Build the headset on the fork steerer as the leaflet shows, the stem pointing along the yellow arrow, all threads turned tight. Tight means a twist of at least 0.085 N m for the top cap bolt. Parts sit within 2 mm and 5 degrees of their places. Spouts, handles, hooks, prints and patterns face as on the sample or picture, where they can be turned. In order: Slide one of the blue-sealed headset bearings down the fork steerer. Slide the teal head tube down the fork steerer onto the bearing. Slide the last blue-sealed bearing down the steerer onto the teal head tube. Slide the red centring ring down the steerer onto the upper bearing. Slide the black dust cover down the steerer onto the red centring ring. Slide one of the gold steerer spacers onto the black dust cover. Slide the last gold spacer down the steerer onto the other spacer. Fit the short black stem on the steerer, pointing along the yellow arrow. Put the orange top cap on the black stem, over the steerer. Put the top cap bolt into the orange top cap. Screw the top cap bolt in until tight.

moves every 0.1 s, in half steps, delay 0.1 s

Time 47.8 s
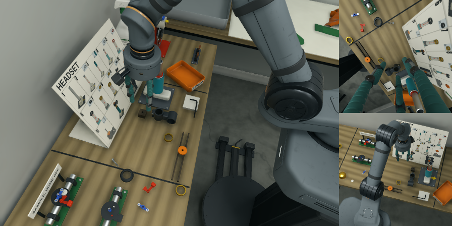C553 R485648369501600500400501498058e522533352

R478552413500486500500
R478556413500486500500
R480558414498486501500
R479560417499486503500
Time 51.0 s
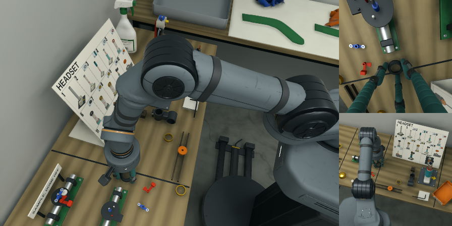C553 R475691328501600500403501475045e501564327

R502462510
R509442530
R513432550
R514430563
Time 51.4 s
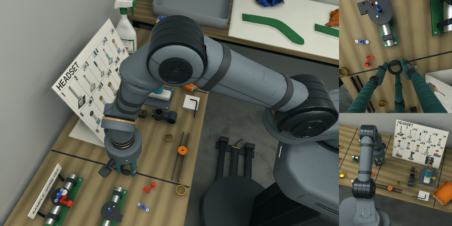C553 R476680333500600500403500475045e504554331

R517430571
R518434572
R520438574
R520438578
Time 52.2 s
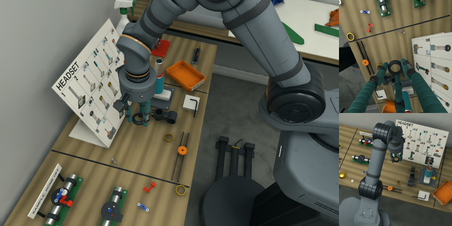C553 R484652367500600499403500474045e521534354

R520450586
R522452587
R522456587
R521460590
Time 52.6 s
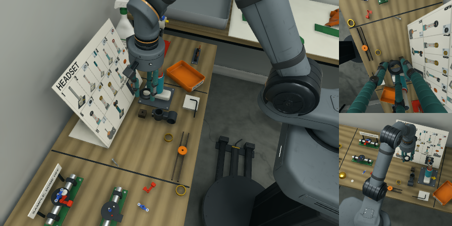C553 R489641386500600499403500474045e529530364

R522468592
R522474594502500499500
R523486596
R523498596
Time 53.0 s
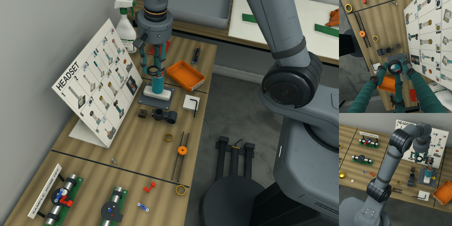C553 R494635406501600499403500474045e534531376

R521508583
R513516561
R507516534
hold
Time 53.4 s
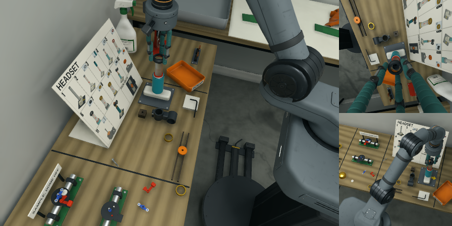C553 R498638420501600499403500474045e535535386

hold
R500500500
R501500502
R500506500
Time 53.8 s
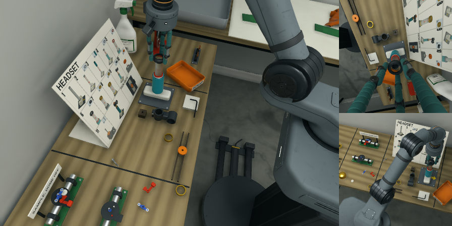C553 R498638421500600500403500474045e535535386

R500516500
R500522500
R500524500
R499526498
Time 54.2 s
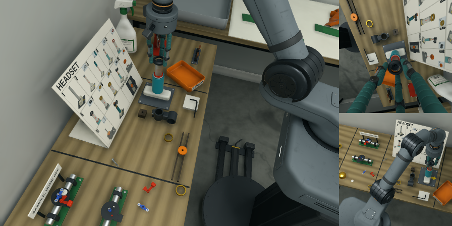C553 R498642421501600499403501474045e534536387

R500532500
R500540500
R500548500
R500550500
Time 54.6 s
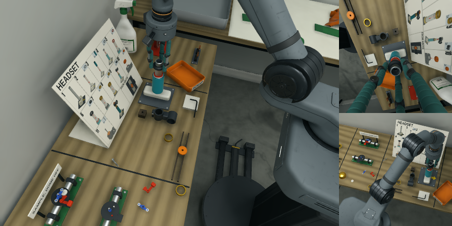C553 R498650420501600500403501474045e532540389

R500548500
R500542500
R500532500
R500522500
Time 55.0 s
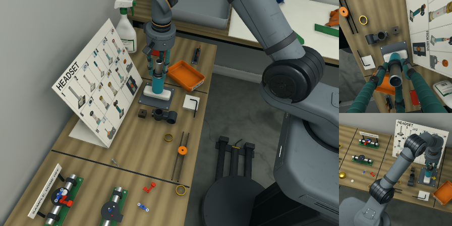C553 R498658420501600500403501474045e530544390

R500516500
R500514500
R500508500
R500504500
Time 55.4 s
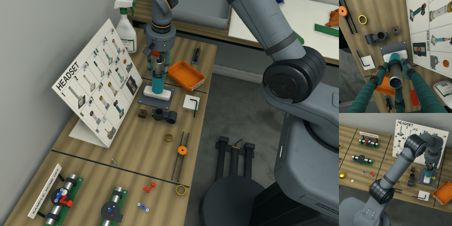C553 R498658420501600500403500474045e529544390

hold
hold
R500504500500500500512
hold
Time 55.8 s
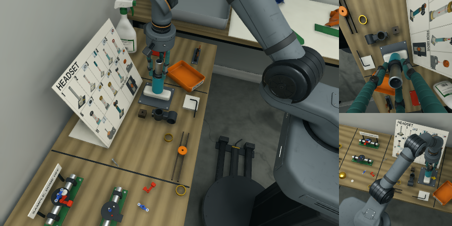C553 R498658420501600500403501474045e530544390

hold
hold
hold
hold
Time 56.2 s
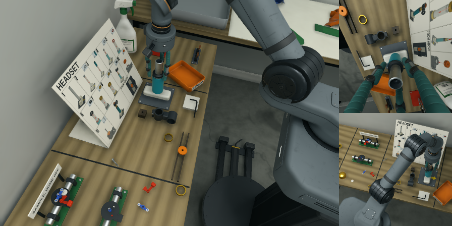C553 R498658420501600500403501474057e529545390

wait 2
R500484500
R500464500
R500438500
R500418500
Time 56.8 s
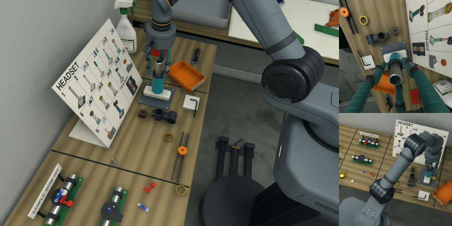C553 R498653420500600500403500474057e532540388

R503414491
R507428475499502498500
R511452446499504498500
R516480418499506498500
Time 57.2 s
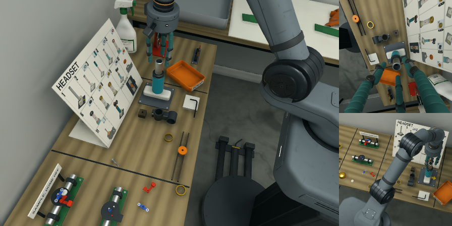C553 R499636417500600500403500475057e537531381

R522502405500506500500
R524516401500506500500
R525526402499508498500
R522532405499508498500
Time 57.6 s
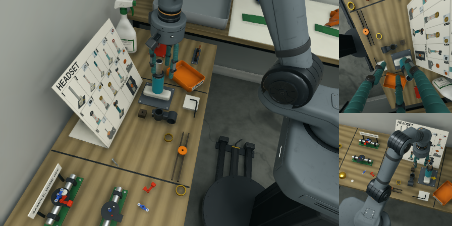C553 R503636399500600500402500479057e539525370

R520536406499506498500
R521538408499506498500
R521540408497508499500
R522542409497508499500
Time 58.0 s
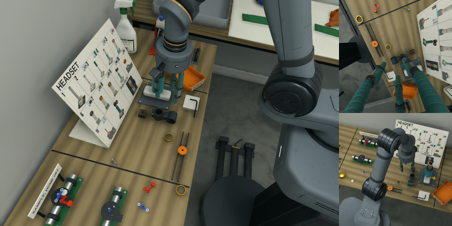C553 R508644378501600500401501485057e538523359

R522544409500506500500
R522544409500506500500
R521546410500508500500e469522444
R519548411500506500500e466528441
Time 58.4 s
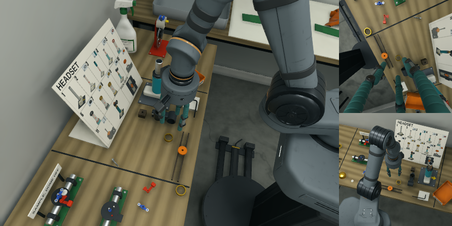C553 R513655355500600500400500491057e530526345

R521550410499506498500e470536436
R520552413499508498500
R518552414500508500500
R520554416500506500500
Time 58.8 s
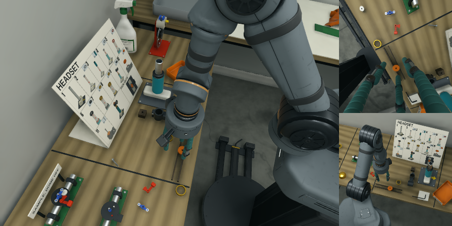C553 R517665338501600500400501496057e525532335

R522558419500506500500
R517560423500506500500
R513552442
R509542464498502501500
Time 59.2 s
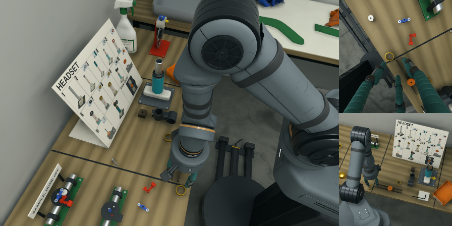C553 R521679319502600501400502502057e515547318

R504524485
Re564502487
Re564494490
R500498500
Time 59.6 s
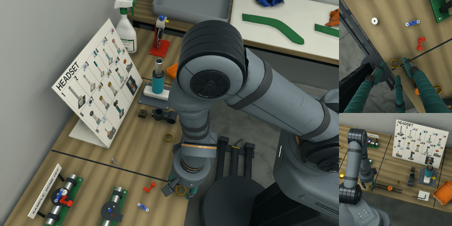C553 R522684316501600500400501502057e514551317

Re567494488
hold
hold
R500516500500500500491
R499530498
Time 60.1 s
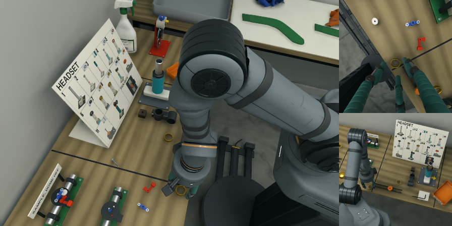C553 R522685316501600500400501502055e514552317

R499532498
R500526500
R500520500
R500516500
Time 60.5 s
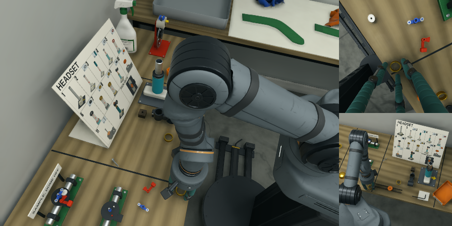C553 R522691315501600500400501502048e511558317

hold
hold
hold
R500500500500500500482
hold
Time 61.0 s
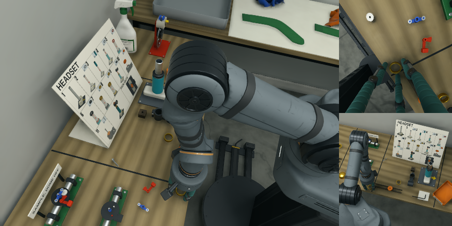C553 R522692315501600500400501502048e511560317

hold
hold
hold
hold
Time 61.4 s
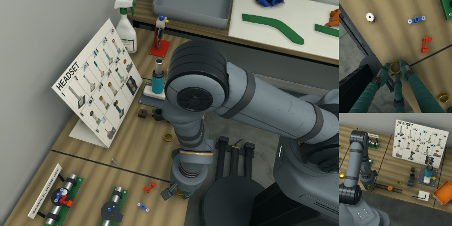C553 R522692315501600500400501502035e511560317

R500500500500500500494
hold
R500494500
R499480503
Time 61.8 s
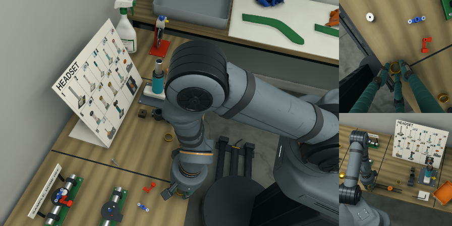C553 R522692315501600500400501502034e511559317

R497464517
R493452539
R486446561
R482442576e536438565
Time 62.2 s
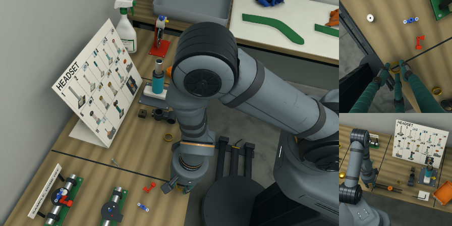C553 R521683321501600500400501502034e515548325

R480440584502500499500
R481438589
R482450573
R489472547
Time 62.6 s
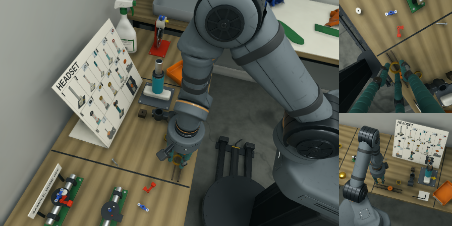C553 R516669339501600500400501502034e523536338

R493484529e493484529
R494486523e489486527
R493486525e493486529
R493484525e502486530
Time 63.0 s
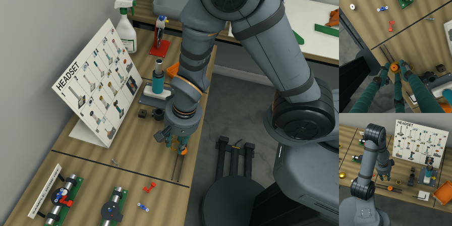C553 R515666346501600501400501502034e521533344

R493482522498500501500
R492480527
R486466554e534478542
R478454581
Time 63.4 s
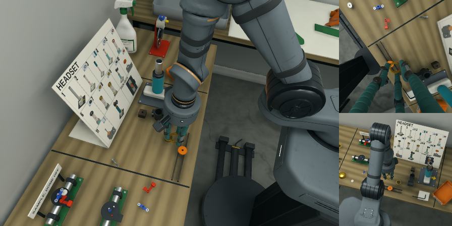C553 R514662351500600500400500502034e522530349

R481438610
R480438609
R478452595
R474456593
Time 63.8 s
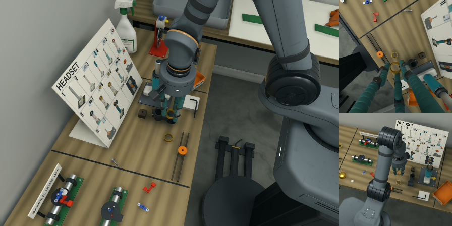C553 R510651370500600499400500502034e534525361

R475458598502500499500
R478460598
R476464599
R476470599
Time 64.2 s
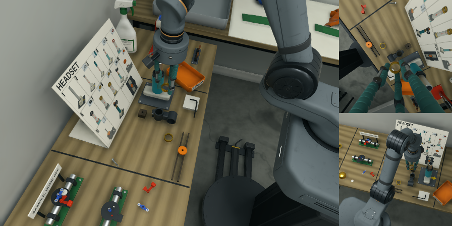C553 R505642391501600499400501502034e539525371

R475480600
R476488599
R483500580
R487506555
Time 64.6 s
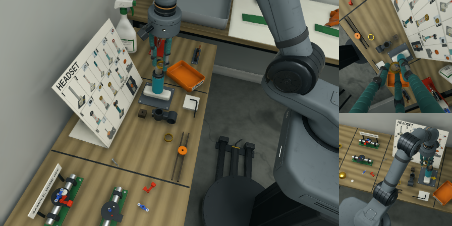C553 R500637413501600499400501502034e538531384

R493504525
hold
hold
hold
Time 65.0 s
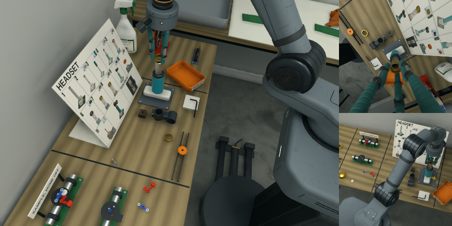C553 R498638421501600499400501502034e537534388

R498502501
R498512501
R500520500
R500524500
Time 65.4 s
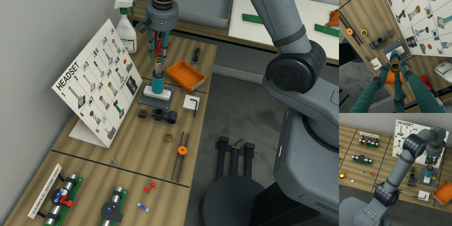C553 R498639421501600500400501502034e537535389

R500526500
R500530500
R500534500
R500542500
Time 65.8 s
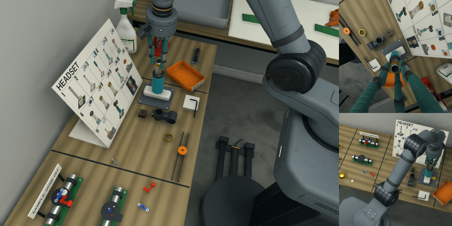C553 R498646421501600500400501502034e534538390

R500546500
R500536500
R500520500
R500508500
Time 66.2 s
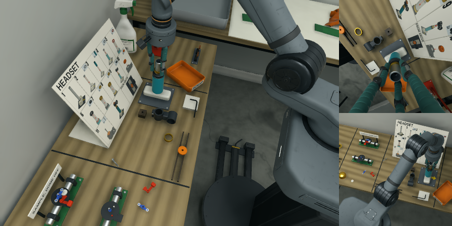C553 R498654421501600499400501502034e532541392

hold
hold
R500502500500500500511
hold
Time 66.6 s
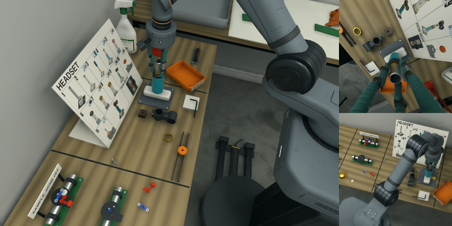C553 R498655421500600500400500502034e532542392

hold
hold
hold
hold
R500484500
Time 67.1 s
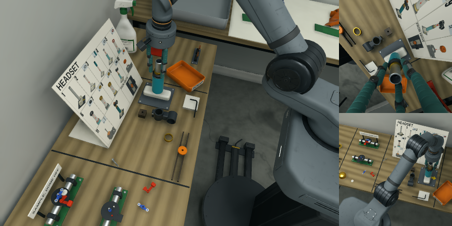C553 R498655421500600500400500502045e532542392

R500464500
R500436500500500500503
R501416497
R504420485500502500500
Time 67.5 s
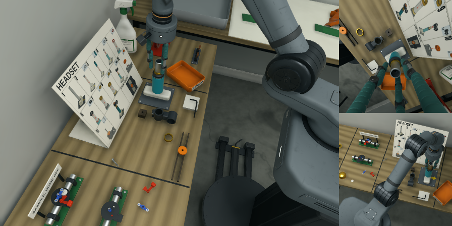C553 R498647421500600500400500502046e534538390

R507442468499504498500
R513480445499508498500
R518518424499510498500
R522544416499510498500
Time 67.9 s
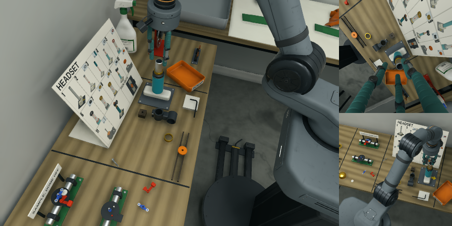C553 R500636411500600500400500507048e539528381

R521556418500510500500
R519564421500510500500
R519568426499512498500
R519572429499512498500
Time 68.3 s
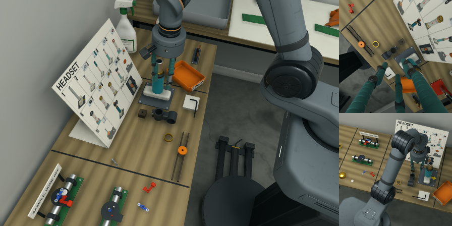C553 R504649394500600500401500514048e534529373

R517572430500510500500
R517574433500510500500
R516576435500510500500
R514580437498510501500
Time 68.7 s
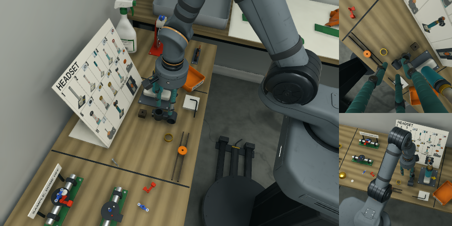C553 R508665378501600500403501523048e523537369

R512580443498510501500
R510566462501508502500
R507550475
R504528488
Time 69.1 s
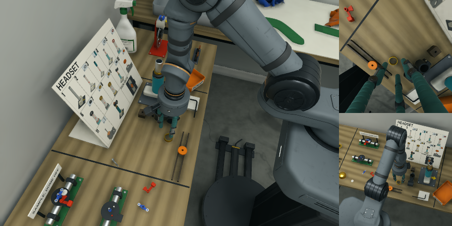C553 R511681368501600500404501529048e513549366

R501508497500500500500
hold
hold
hold
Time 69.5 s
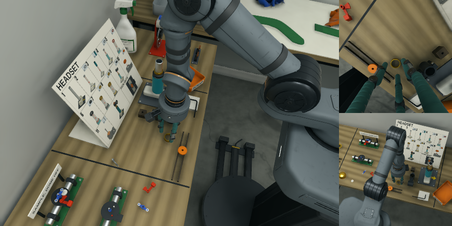C553 R511683367501600500404501530048e512550366

hold
R500516500
R500530500
R499532498
R497526499
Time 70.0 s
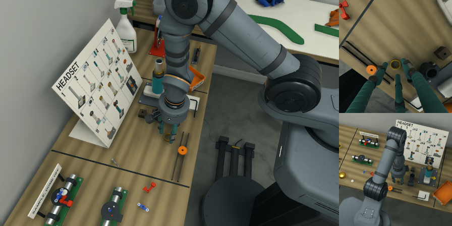C553 R511688367501600500404501530048e510555367

R500520500
R500516500
hold
R500502500
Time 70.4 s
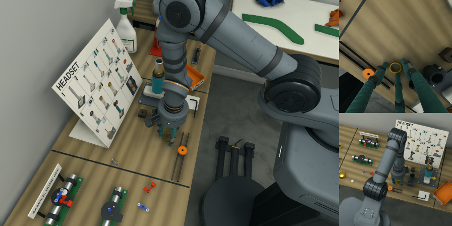C553 R511692367501600500404501530048e508559367

hold
hold
R500500500500500500481
hold
hold
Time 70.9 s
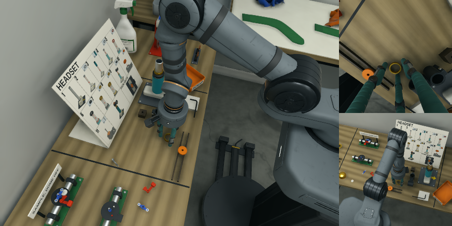C553 R511692367501600500404501530045e508559368

hold
hold
hold
R500498500500500500494
